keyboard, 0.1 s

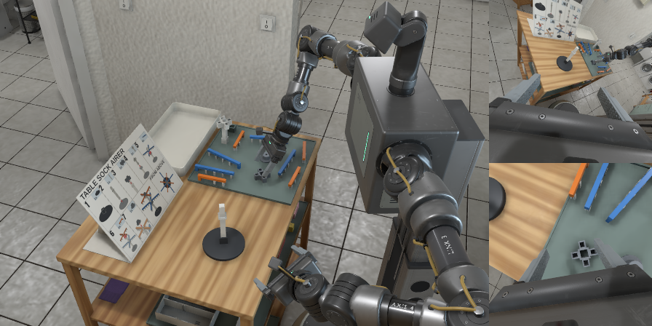R 55 1274 1480, -48 87 -15, -29 0 96, 86. L 71 978 765, -34 52 78, 76 -33 55, 110. Base. Camera 1368, -1 65 76, 100 1 0

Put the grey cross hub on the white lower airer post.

R> d5 f3 w7
